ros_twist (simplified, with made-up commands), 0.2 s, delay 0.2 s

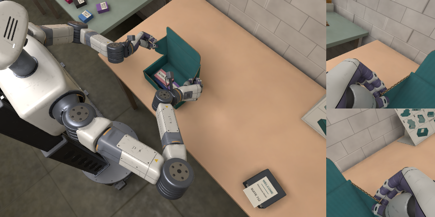R 534 -272 985, 64 49 -59, 61 -79 0, 0, tips 16 41 124, 22 55 125, 4 53 125, -12 49 120, -28 50 110. L 536 -6 987, 63 -50 -59, -62 -78 0, 0, tips 15 -40 124, 20 -54 125, 4 -52 126, -12 -46 121, -28 -49 109. Camera 140 -618 1933, 20 33 -92, 75 -66 -7

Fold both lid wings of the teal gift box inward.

right_twist: {linear: {x: 0.002, y: -0.014, z: 0.000}, angular: {x: 0.01, y: -0.01, z: 0.13}}
right_gripper: {position: 0.000}
right_thumb: {thumb_x: -0.009, thumb_y: -0.030, thumb_z: 0.011}
right_index: {index_x: 0.003, index_y: 0.015, index_z: 0.004}
right_middle: {middle_x: -0.002, middle_y: 0.009, middle_z: 0.001}
right_ring: {ring_x: 0.000, ring_y: 0.000, ring_z: 0.000}
right_little: {little_x: 0.000, little_y: 0.000, little_z: 0.000}
left_twist: {linear: {x: 0.004, y: 0.012, z: -0.001}, angular: {x: 0.00, y: -0.01, z: -0.12}}
left_gripper: {position: 0.000}
left_thumb: {thumb_x: 0.000, thumb_y: 0.000, thumb_z: 0.000}
left_index: {index_x: 0.002, index_y: -0.005, index_z: -0.001}
left_middle: {middle_x: 0.000, middle_y: 0.000, middle_z: 0.000}
left_ring: {ring_x: 0.000, ring_y: 0.000, ring_z: 0.000}
left_little: {little_x: 0.000, little_y: 0.000, little_z: 0.000}
